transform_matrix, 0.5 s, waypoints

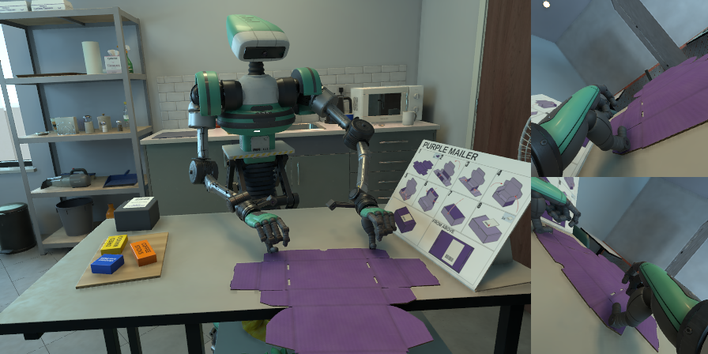R 627 -101 28, 59 18 -78, 75 24 62, 26, tips 16 20 107, 16 77 108, 6 44 74, -10 40 66, -21 39 60. L 702 140 35, 69 -18 -70, -68 17 -72, 26, tips 15 -19 106, 16 -78 107, 7 -43 74, -10 -40 66, -21 -39 60. Base. Camera 1439 -339 456, -94 24 -25, 26 97 -5
right matrix: -0.296 0.748 0.594 0.627 0.955 0.237 0.177 -0.101 -0.008 0.620 -0.785 0.028; gripper: 0.026; thumb: 0.016 0.020 0.107; index: 0.016 0.077 0.108; middle: 0.006 0.044 0.074; ring: -0.010 0.040 0.066; little: -0.021 0.039 0.060
left matrix: -0.246 -0.677 0.694 0.702 -0.969 0.169 -0.178 0.140 0.003 -0.716 -0.698 0.035; gripper: 0.026; thumb: 0.015 -0.019 0.106; index: 0.016 -0.078 0.107; middle: 0.007 -0.043 0.074; ring: -0.010 -0.040 0.066; little: -0.021 -0.039 0.060
base: 0.000 0.000 0.000

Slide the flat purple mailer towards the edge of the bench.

right matrix: -0.311 0.760 0.570 0.613 0.950 0.249 0.186 -0.101 -0.001 0.600 -0.800 0.019; gripper: 0.035; thumb: 0.017 0.009 0.106; middle: 0.006 0.043 0.075
left matrix: -0.247 -0.676 0.695 0.686 -0.969 0.168 -0.180 0.139 0.005 -0.718 -0.696 0.029; gripper: 0.033; thumb: 0.017 -0.010 0.106; ring: -0.010 -0.040 0.065
